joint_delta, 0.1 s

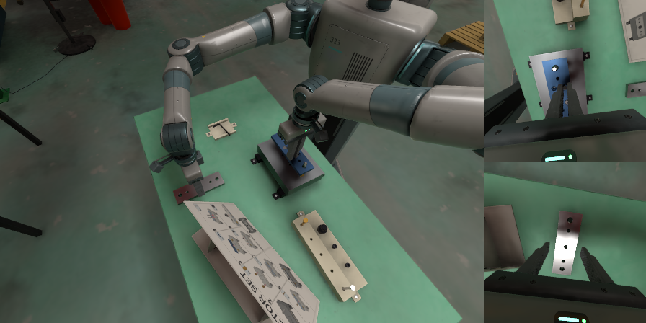R joints 84 28 -87 80 -96 89 72, 700 -171 49, 0 0 -100, -35 -94 0, 78. L joints 116 18 -113 127 -77 64 -10, 427 34 131, 0 0 -100, 93 -36 0, 10. Torso joints 692. Base. Camera 843 190 741, -39 -37 -84, -67 74 -1

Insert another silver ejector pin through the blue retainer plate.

L500500500500500500500516 B500500500
